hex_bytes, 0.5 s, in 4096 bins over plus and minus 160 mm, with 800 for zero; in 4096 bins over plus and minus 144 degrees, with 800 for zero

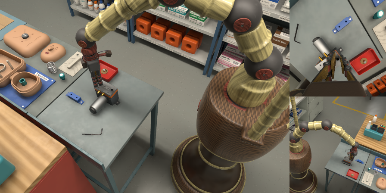R -244 903 744, -1 100 0, -39 -1 92, 16. Base. Camera 1017, 0 81 58, 100 1 0

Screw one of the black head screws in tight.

7D37B88028047FE48AE15800800800
